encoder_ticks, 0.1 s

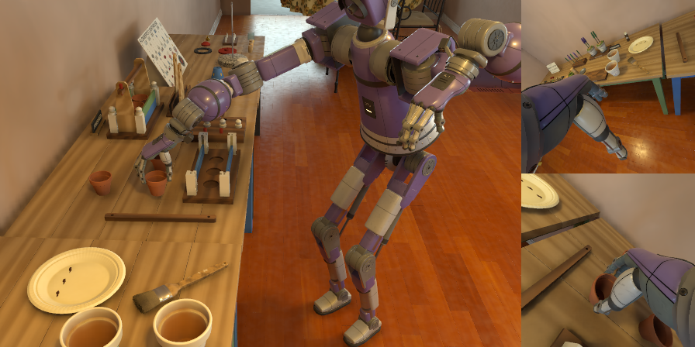R joints 93 17 -65 51 31 -69 61, 716 -172 881, 0 0 -100, 91 -42 0, 58, tips 17 14 127, 25 86 127, 2 88 125, -13 99 122. L joints 91 113 -35 116 106 -77 12, 342 442 1192, 0 0 -100, -100 0 0, 96, tips 15 12 123, 21 -106 124, 4 -106 125, -13 -107 122. Torso joints 433. Base. Camera 1138 1028 1663, -47 -71 -53, -84 54 1
3109,2246,1303,2633,2400,1263,2740,58,17,14,127,25,86,127,2,88,125,-13,99,122,3082,3330,1647,3363,3256,1169,2181,96,15,12,123,21,-106,124,4,-106,125,-13,-107,122,433,0,0,2048

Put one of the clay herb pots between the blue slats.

3112,2247,1305,2637,2401,1258,2739,43,17,31,125,24,77,127,2,79,124,-13,99,122,3082,3330,1647,3363,3256,1169,2182,96,15,12,123,21,-106,124,4,-106,125,-13,-107,122,433,0,0,2048
